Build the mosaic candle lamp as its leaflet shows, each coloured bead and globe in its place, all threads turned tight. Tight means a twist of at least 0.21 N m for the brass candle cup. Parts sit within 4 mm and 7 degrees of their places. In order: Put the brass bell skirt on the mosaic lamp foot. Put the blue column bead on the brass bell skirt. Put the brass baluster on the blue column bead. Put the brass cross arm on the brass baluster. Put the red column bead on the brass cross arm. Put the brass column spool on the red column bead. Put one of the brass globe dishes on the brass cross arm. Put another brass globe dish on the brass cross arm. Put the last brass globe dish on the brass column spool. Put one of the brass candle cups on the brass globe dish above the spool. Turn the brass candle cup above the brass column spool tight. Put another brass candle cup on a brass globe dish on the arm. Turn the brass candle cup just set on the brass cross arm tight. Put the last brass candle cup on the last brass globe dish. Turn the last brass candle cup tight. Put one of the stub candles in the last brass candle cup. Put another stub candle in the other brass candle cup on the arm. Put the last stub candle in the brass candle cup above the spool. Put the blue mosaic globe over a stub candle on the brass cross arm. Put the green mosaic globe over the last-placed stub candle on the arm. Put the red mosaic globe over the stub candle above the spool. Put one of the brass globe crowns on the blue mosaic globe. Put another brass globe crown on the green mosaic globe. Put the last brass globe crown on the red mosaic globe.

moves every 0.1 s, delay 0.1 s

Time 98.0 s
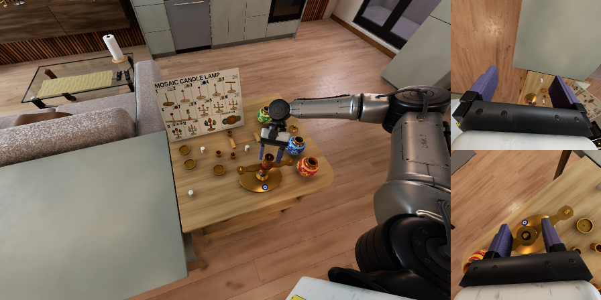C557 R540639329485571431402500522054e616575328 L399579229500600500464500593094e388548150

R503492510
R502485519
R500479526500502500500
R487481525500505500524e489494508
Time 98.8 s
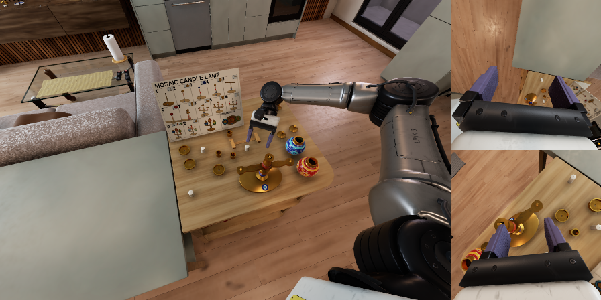C557 R523631341471571435409500541072e605573334 L399578229500600500464500593094e388548150

R445516505500518500500
R446522505500518500500
R448527504501518500500
R450530504501518501500
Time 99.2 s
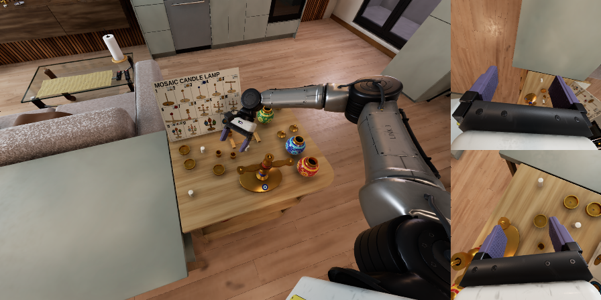C557 R503637343458571443420501560078e594576338 L399578229500600500464500593094e388548150

R451531504501518501500
R451531505500518500500
R451531505500518500500
R451531505501518500500e460515502
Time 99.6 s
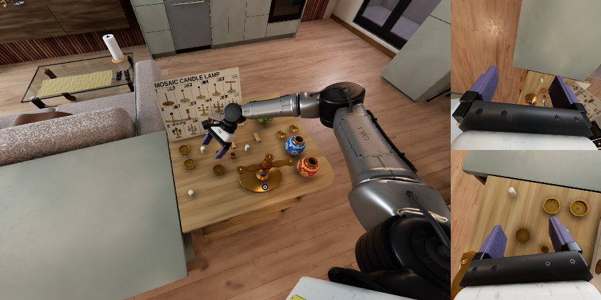C557 R479652345443571458441501581078e576585341 L399578229500600500464500593094e388548150

R451531505501518500500e458515500
R453530505501517500500e458515498
R458529504500515500500e460515496
R466522503500513501500
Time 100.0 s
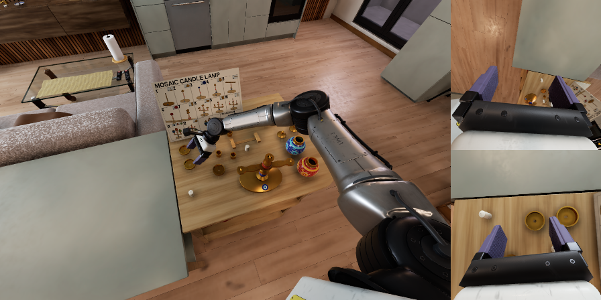C557 R461663347436571471459500591078e562590341 L399578229500600500464500593094e388548150

R477515503501509500500
R488509502501505500500
R496504501
hold
